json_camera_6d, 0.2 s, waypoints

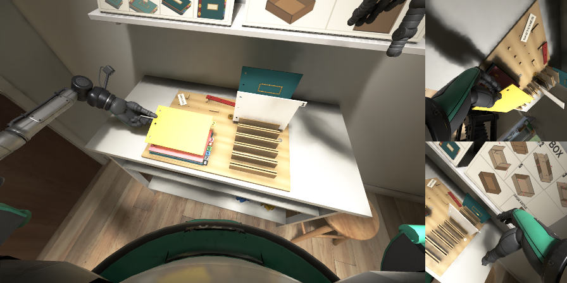R 278 -190 262, 0 56 83, 2 -83 56, 96, tips 15 -12 123, 21 106 124, 4 106 125, -13 107 122, -28 104 102. L -212 -91 559, 96 27 -7, 2 -31 -95, 0, tips 15 -41 124, 23 -52 125, 7 -53 125, -10 -43 55, -22 -42 51. Base. Head 1 52. Camera 526, 0 -55 -83
{"right": {"position": [0.278, -0.190, 0.262], "rotation": [-1.000, -0.019, 0.016, 0.024, -0.831, 0.556], "gripper": 0.096, "thumb": [0.015, -0.012, 0.123], "index": [0.021, 0.106, 0.124], "middle": [0.004, 0.106, 0.125], "ring": [-0.013, 0.107, 0.122], "little": [-0.028, 0.104, 0.102]}, "left": {"position": [-0.212, -0.091, 0.559], "rotation": [0.275, -0.913, 0.301, 0.016, -0.308, -0.951], "gripper": 0.000, "thumb": [0.015, -0.041, 0.124], "index": [0.023, -0.052, 0.125], "middle": [0.007, -0.053, 0.125], "ring": [-0.010, -0.043, 0.055], "little": [-0.022, -0.042, 0.051]}, "base": [0.000, 0.000, 0.000], "head": [0.024, 0.915]}

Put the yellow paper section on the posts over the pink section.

{"right": {"position": [0.278, -0.190, 0.262], "rotation": [-1.000, -0.019, 0.015, 0.024, -0.831, 0.556], "gripper": 0.096, "thumb": [0.015, -0.012, 0.123], "index": [0.021, 0.106, 0.124], "middle": [0.004, 0.106, 0.125], "ring": [-0.013, 0.107, 0.122], "little": [-0.028, 0.104, 0.102]}, "left": {"position": [-0.215, -0.081, 0.576], "rotation": [0.281, -0.851, 0.443, 0.048, -0.449, -0.892], "gripper": 0.000, "thumb": [0.023, -0.087, 0.090], "index": [0.017, -0.026, 0.110], "middle": [0.004, -0.028, 0.109], "ring": [-0.010, -0.043, 0.055], "little": [-0.021, -0.042, 0.051]}, "base": [0.000, 0.000, 0.000], "head": [0.025, 0.914]}
